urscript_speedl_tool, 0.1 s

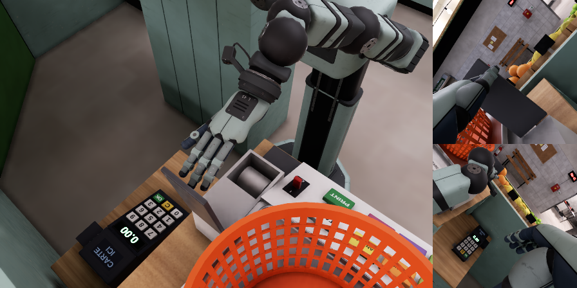R 84 353 707, 0 100 0, -67 0 -74, 81, tips 13 -10 103, 18 89 104, 3 90 105, -11 90 102. L -22 518 324, -20 94 -29, 55 35 76, 24, tips 47 -87 63, 23 -121 81, 3 -127 88, -15 -121 82. Camera 1982, -4 82 56, 100 5 0

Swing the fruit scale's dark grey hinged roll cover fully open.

speedl(in_tool([-0.002, 0.006, 0.002, 0.00, 0.00, 0.00]), a=5) # right
rq_move(0) # right
set_thumb([0.000, 0.000, 0.000]) # right
set_index([0.000, 0.000, 0.000]) # right
set_middle([0.000, 0.000, 0.000]) # right
set_ring([0.000, 0.000, 0.000]) # right
speedl(in_tool([-0.007, 0.032, -0.004, 0.00, 0.00, 0.00]), a=5) # left
rq_move(178) # left
set_thumb([0.000, 0.000, 0.000]) # left
set_index([0.000, 0.000, 0.000]) # left
set_middle([0.000, 0.000, 0.000]) # left
set_ring([0.000, 0.000, 0.000]) # left
